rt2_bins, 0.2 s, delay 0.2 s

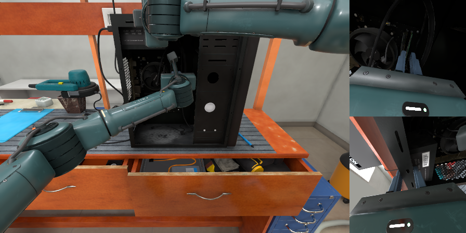R 629 72 1377, 96 29 1, 0 0 -100, 30. L 743 -5 1203, 100 6 0, 6 -100 0, 13. Base. Head 0 29. Camera 121 0 1360, 88 0 -48, 0 -100 0

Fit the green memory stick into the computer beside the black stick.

0 128 128 128 128 128 128 255 127 129 129 128 127 125 226 128 128 128 128 128
